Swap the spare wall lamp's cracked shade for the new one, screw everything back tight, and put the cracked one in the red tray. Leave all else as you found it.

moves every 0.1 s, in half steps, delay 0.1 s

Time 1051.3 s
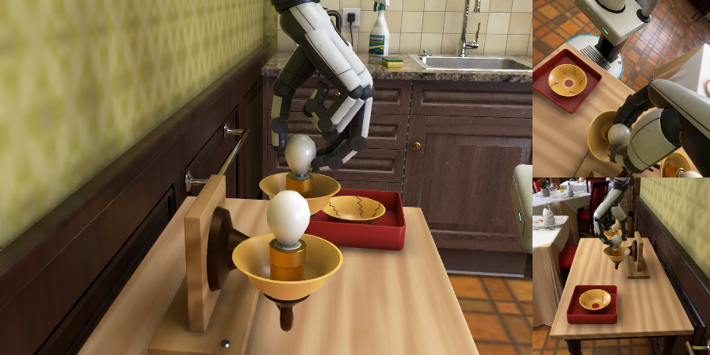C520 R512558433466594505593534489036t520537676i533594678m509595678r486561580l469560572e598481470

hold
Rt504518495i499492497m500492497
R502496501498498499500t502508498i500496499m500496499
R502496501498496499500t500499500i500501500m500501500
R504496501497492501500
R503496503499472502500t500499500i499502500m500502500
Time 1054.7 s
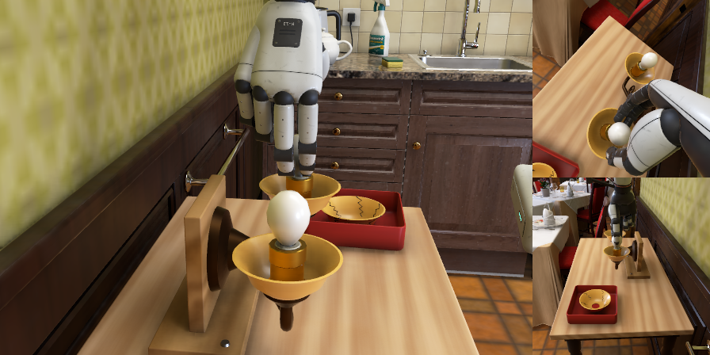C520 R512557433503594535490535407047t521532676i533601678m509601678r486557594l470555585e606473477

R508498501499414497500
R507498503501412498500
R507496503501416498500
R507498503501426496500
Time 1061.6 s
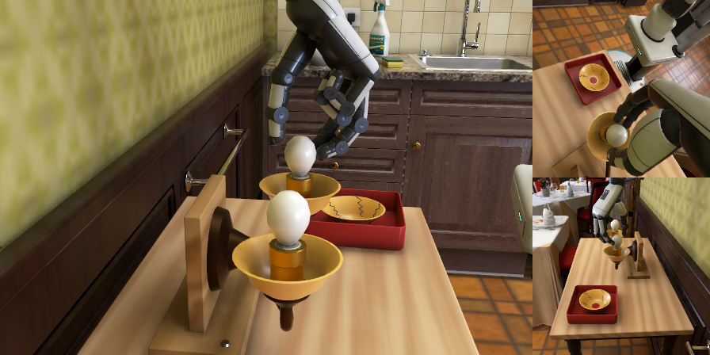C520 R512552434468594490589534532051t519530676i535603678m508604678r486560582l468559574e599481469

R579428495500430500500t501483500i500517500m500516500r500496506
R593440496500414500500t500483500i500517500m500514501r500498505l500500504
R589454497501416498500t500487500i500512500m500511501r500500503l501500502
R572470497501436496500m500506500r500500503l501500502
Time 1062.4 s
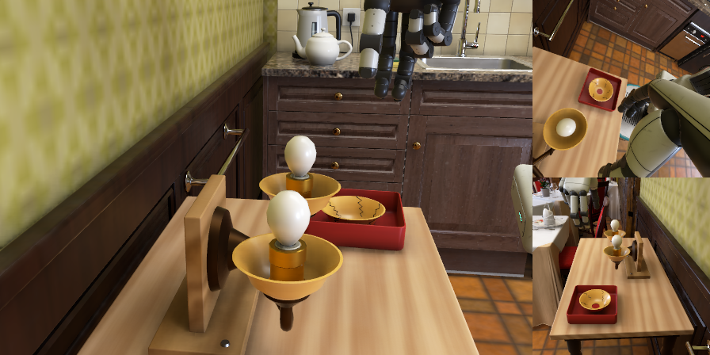C520 R538532430485594469541534585110t521501676i534632678m509632678r486557593l470556585e627463476

R504500501
hold
hold
hold
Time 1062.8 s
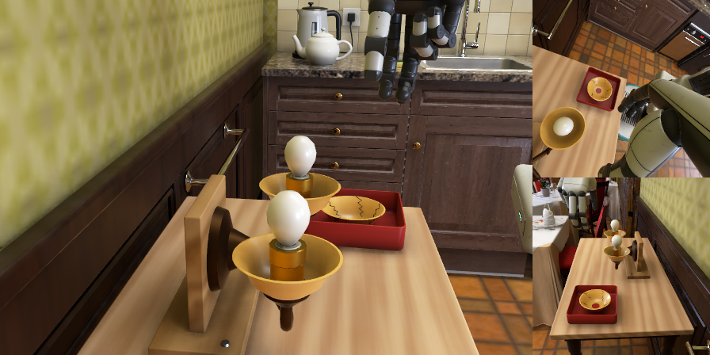C520 R539532430485594469541534585110t521501676i534632678m509632678r486557594l470555585e627463476

hold
hold
hold
hold
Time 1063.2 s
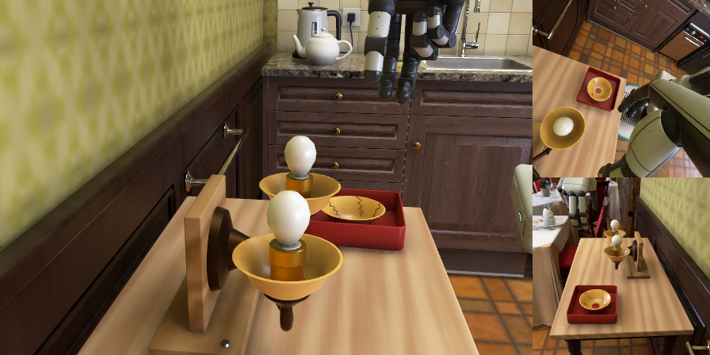C520 R539532430485594469541534585110t521501676i534632678m509632678r486557594l470555585e627463476

done
